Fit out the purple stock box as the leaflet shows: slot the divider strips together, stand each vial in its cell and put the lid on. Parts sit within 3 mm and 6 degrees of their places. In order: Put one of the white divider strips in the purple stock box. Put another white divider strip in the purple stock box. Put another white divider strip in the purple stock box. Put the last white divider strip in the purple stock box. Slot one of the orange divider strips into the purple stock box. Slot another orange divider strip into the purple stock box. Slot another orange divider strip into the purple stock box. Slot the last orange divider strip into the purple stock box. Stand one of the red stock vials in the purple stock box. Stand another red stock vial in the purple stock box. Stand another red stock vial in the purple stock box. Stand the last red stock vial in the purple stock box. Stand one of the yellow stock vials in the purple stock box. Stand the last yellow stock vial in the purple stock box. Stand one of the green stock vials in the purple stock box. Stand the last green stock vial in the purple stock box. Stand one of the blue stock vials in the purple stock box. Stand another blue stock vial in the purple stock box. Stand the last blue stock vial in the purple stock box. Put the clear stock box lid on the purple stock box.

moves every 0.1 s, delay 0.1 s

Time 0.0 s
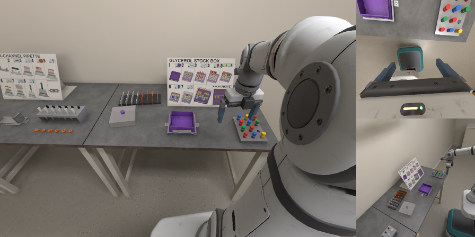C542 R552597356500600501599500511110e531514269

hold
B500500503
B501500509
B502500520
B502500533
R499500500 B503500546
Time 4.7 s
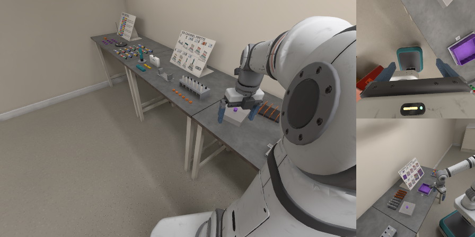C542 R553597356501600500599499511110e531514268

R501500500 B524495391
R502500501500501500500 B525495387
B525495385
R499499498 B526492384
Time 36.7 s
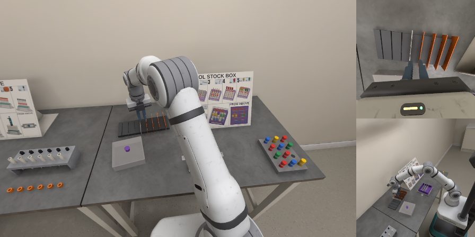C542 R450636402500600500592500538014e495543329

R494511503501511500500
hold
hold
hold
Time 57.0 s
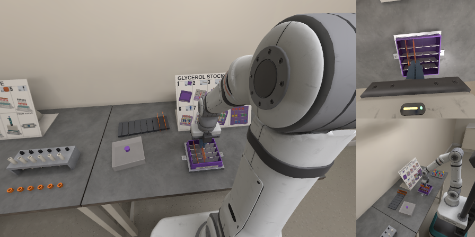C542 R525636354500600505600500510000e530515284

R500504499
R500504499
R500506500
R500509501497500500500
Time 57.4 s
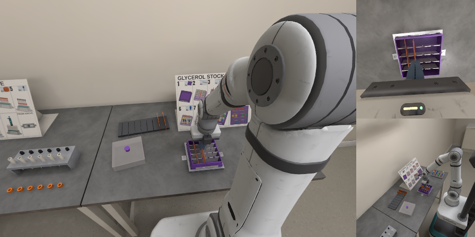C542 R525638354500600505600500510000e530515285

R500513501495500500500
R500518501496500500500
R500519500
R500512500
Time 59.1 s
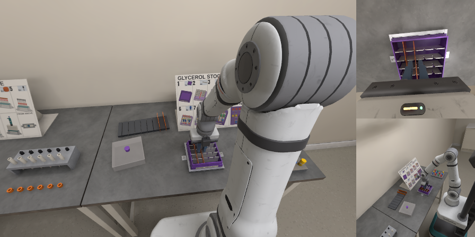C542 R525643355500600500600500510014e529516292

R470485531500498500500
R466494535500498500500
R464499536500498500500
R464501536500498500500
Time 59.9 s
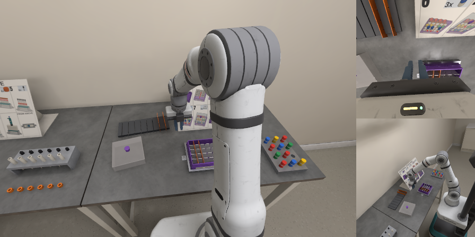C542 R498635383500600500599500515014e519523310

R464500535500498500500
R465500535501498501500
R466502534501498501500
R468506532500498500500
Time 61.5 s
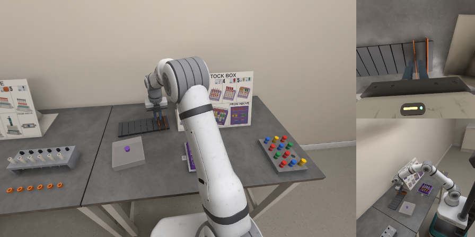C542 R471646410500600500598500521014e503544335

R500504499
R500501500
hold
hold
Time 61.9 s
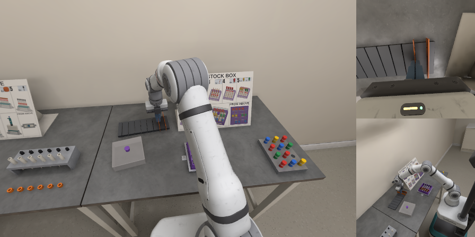C542 R471649410500600500598500521001e503545336

hold
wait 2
R500485500
R502470498
R510464486500501500500
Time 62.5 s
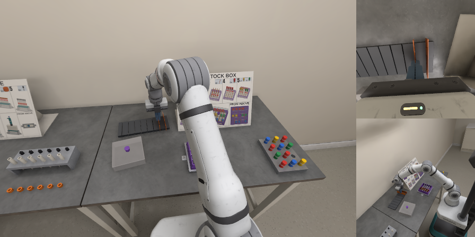C542 R471644410500600500598500521000e503544335

R519468475500502500500
R528480465501502500500
R533493459501502500500
R535499457
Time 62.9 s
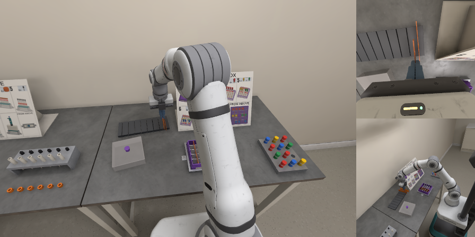C542 R481634398499600501598500519000e509533323

R535499458500502500500
R537499460501502500500
R540499462501502499500
R542499464500502499500
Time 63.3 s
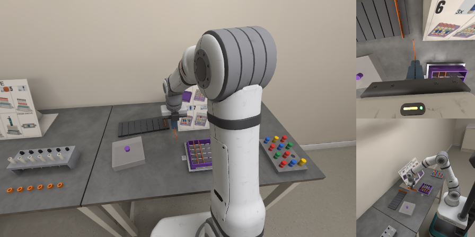C542 R496634380499600503599500516000e518522308

R543500466500502500500
R545500469500502500500
R546499471500502500500
R543500474501502500500
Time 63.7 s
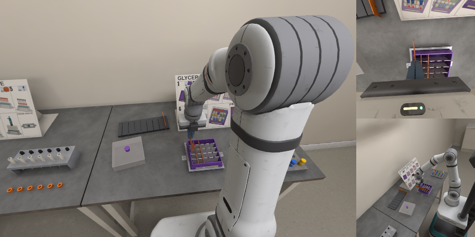C542 R516634365499600504599500513000e526517294

R538501477
R529504483500502499500
R519506490500502499500
R509505496
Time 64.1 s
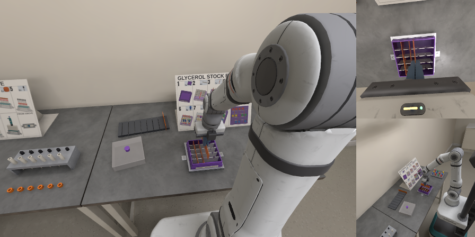C542 R530635356499600505599501510000e531515284

hold
R500500500
hold
R500500500
R500502499
R501505499
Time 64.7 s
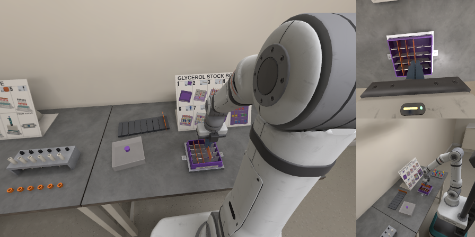C542 R532636355500600505600500510000e531515284

R501505499
R500504499
R500505499
R500507500
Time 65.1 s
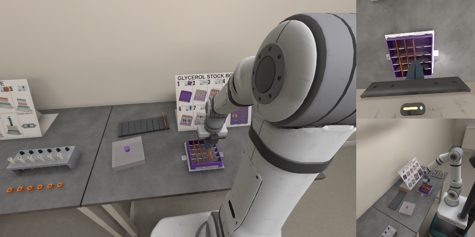C542 R532638355500600505600500510000e531515285

R500509501497500500500
R500512501495500499500
R500517501496500499500
R500519500
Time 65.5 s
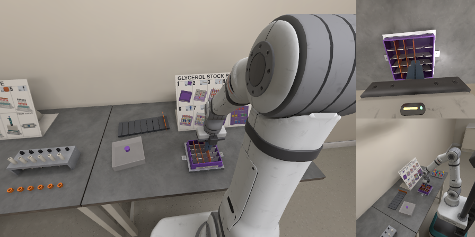C542 R532642355500600501600500510000e531516291

R500513499
hold
hold
hold
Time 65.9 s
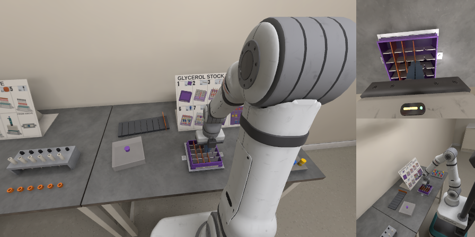C542 R532647355500600500600500510000e531517296

R500501500500500500514
hold
hold
hold
hold
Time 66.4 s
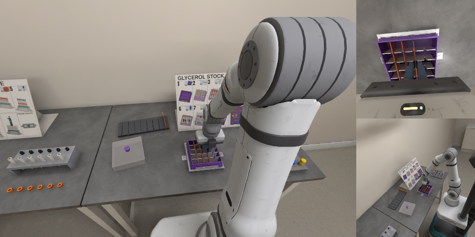C542 R532647355500600499600500510014e531517296

hold
R499491501
R499476502
R491470508
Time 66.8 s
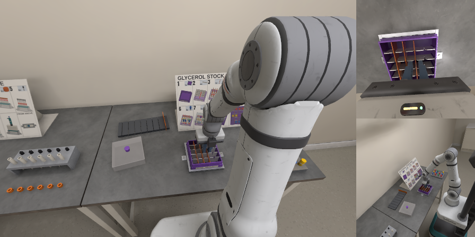C542 R531645355500600500600500510014e531517295

R478474519500499500500
R468485529500498500500
R463494532500498501500
R462499533500498501500
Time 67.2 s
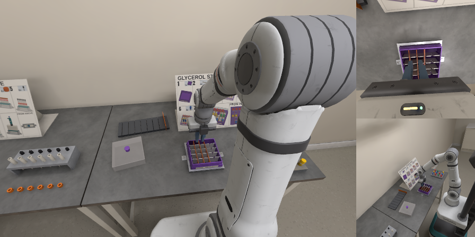C542 R521635364501600500599499512014e529516293

R463501534500498500500
R464501536500498500500
R464500536500498501500
R465500537501498501500
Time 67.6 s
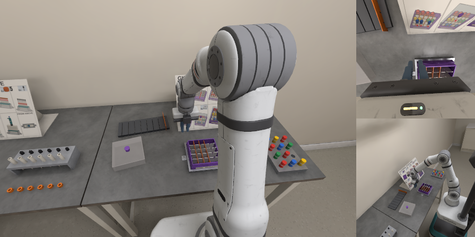C542 R505635380500600499599500515014e523521306

R467501538501498500500
R468501539500498500500
R468501539500498501500
R470502538501498501500
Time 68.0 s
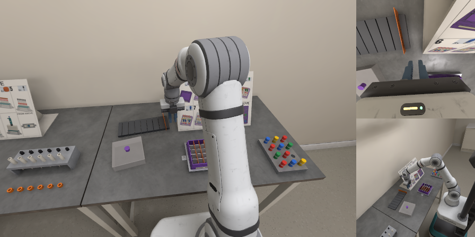C542 R491635397500600499598500518014e515529319

R473505535501498500500
R479511528501498500500
R487516517500498500500
R495514507500498501500
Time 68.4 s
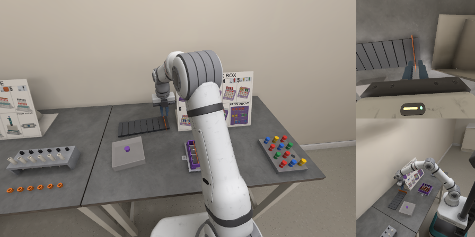C542 R480639410501600500598500521014e509539331

R499507502
hold
hold
R500507500
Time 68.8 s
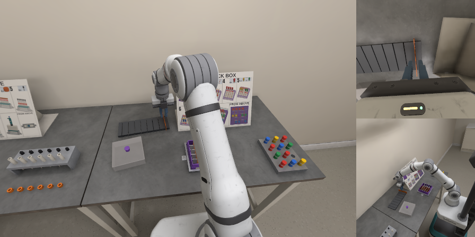C542 R480641412500600500598500522014e508541334

R500514500500501500500
R500517499
R500514499500501500486
R500508500
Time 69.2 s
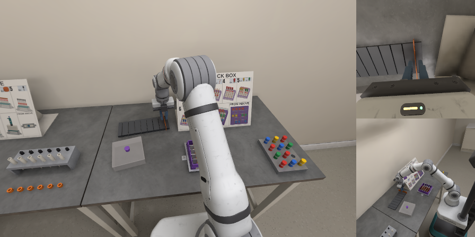C542 R480647411500600499598500521014e507543336

R500503500
hold
hold
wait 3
R500487500
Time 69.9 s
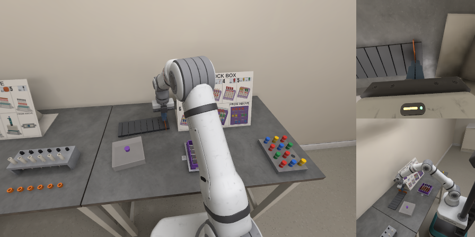C542 R480649412500600499598500521000e507544337

R501473499
R506465489501500500500
R511467477
R517478466501501500500
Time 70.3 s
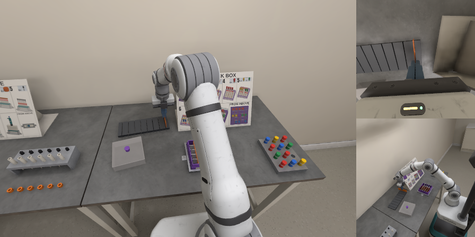C542 R481639410500600500598500521000e509539332

R521491459501502500500
R523498455500502500500
R524499455500502500500
R526500457500502500500
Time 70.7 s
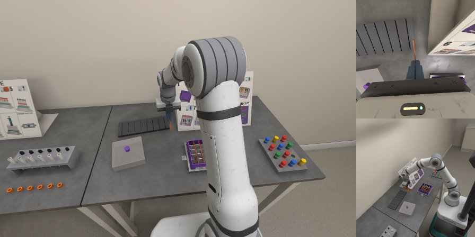C542 R489634393500600502598500518000e515527317

R529500460500502500500
R534499463500502500500
R537499466
R541499471501501500500
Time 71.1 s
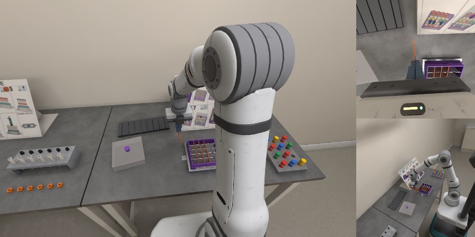C542 R502634375499600502599500515000e522520302

R544499476501502499500
R546499478500502499500
R545500480500502500500
R542501482501502500500
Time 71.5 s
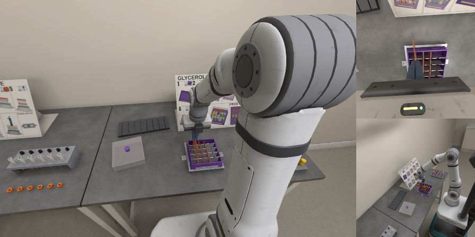C542 R520634363499600504599500513000e528516290

R536502485
R527504489500501499500
R518506494500502499500
R509504497
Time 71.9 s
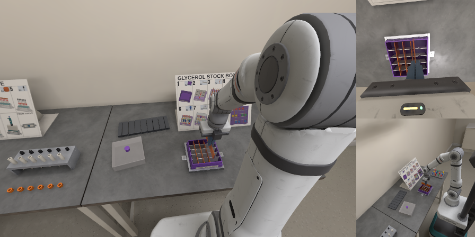C542 R536635356499600505599500511000e532515284

hold
R500500500
hold
hold
R500502500
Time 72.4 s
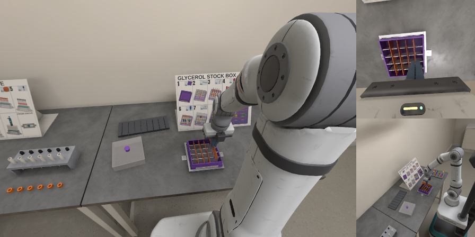C542 R538636355500600505600500510000e532515284

R500505500
R500505500
R500504499
R500505499
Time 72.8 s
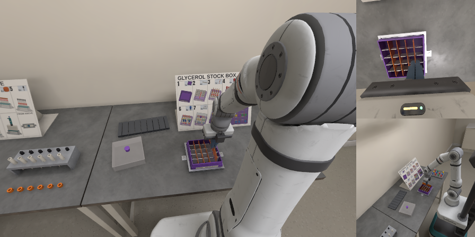C542 R538637355500600505600500510000e532515286

R500507500
R500510501497500500500
R500512501495500500500
R500517501
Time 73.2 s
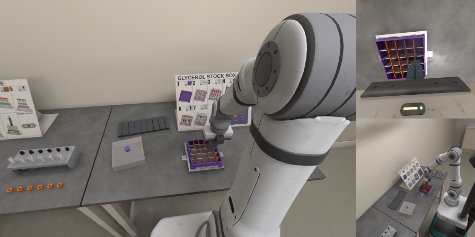C542 R538640355500600503600500510000e533516289

R500519501499500500500
R500513500
hold
hold
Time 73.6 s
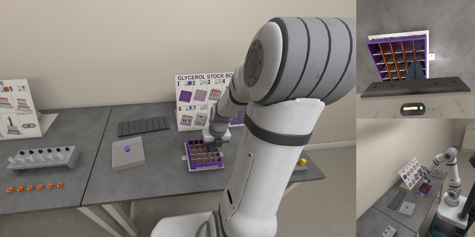C542 R538647355500600500600500510000e533517296

R500501500500500500514
hold
hold
hold
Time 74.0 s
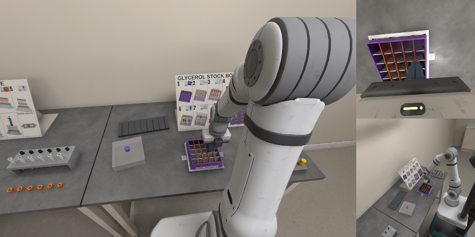C542 R538647356500600500600500510002e533518297

hold
hold
R500497500
R501485500
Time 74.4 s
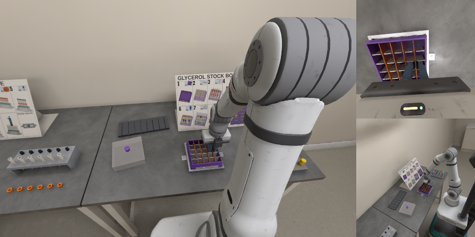C542 R538647356500600500600500510014e533518297

R504472499500501500500
R518471495500507500500
R534478492500514500515
R543489490500517500500
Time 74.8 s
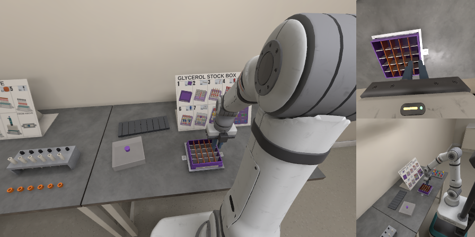C542 R544637354500600500600500502014e533516288

R546496489500517499500
R547500488499517499500
R547501488499517500500
R547501488500517500500
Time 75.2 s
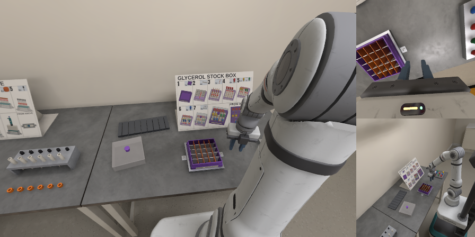C542 R563635349500600500597500477029e537515285

R548500489500518499500
R548500489500518499500
R547501489500517499500
R547501488499517499500
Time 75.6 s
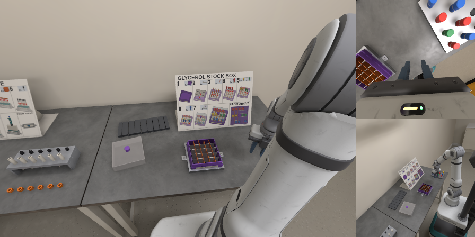C542 R584635344499600500588501452029e543516286

R547501488499517499500
R545502489500518499500
R541503490500518499500
R532506492500517500500
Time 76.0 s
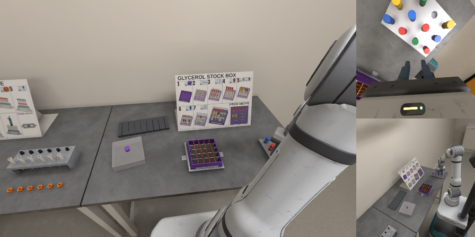C542 R603635339500600500572500431029e551518289

R521508495500516500500
R510506498499510499500
R503502499
hold
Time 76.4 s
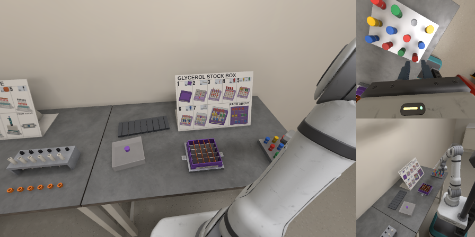C542 R611638337500600500558500419029e557520291

hold
R501506503
R502513504
R502516503
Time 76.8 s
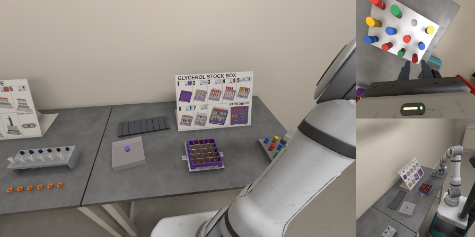C542 R612640337500600500558500419029e558520292

R501514501500500500484
R500509500
R500504500
hold
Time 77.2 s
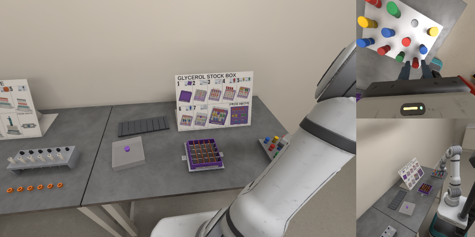C542 R612645338500600499558499419024e561522295

hold
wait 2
R500500500501500500495
hold
R500500500500500500500
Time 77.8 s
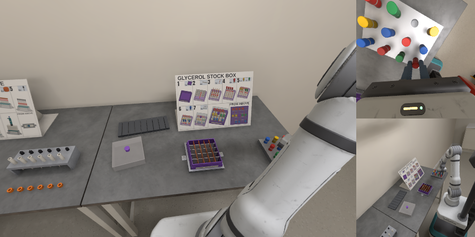C542 R612645338500600500558500419018e561522295

hold
R500497500
R500485500
R499471500
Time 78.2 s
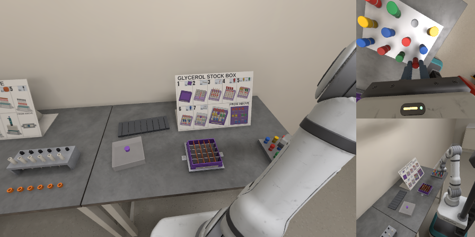C542 R612644338500600500558500419018e561522294

R491461502500503500500
R481459505500505500500
R466472510500506500500
R454488513500507501500
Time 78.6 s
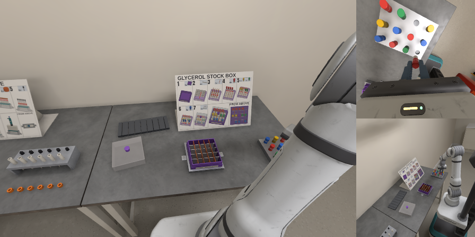C542 R608629339501600500555500417018e552518288

R449497515499507501500
R448500515500507501500
R447501514500507500500
R447501514500507500500
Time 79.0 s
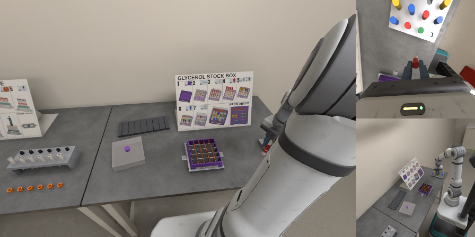C542 R587626345500600500546500411018e542515284

R447500515500507501500
R447500515500507501500
R447501515500507501500
R447501515501507501500
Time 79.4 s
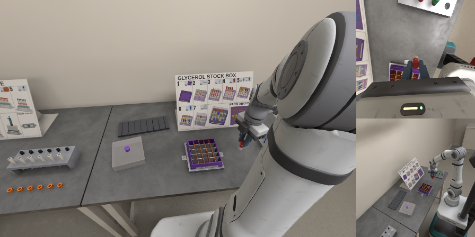C542 R564626352501600499536499407018e536515282

R447501515501507501500
R447501515500507501500
R447501515500507500500
R448501515500507500500
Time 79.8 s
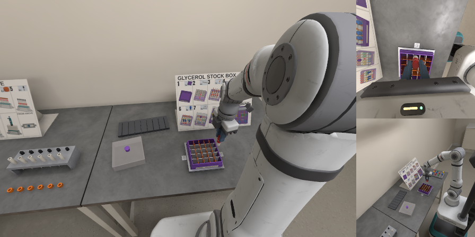C542 R541626358500600500526500403018e532515283

R452501514500507501500
R458503512500507501500
R468505509500507501500
R479507506500506501500
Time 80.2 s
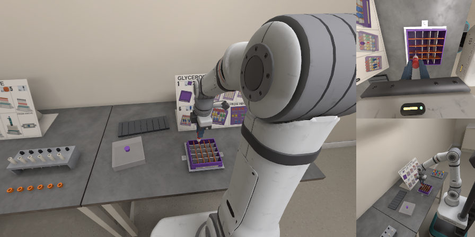C542 R520627364501600500516500401018e529516289

R490505503500504501500
R497502501
hold
hold
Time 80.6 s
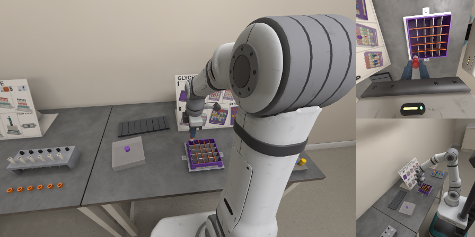C542 R515629366500600499509500400018e527516292

R500509500
R500518500
R500526501
R500529500
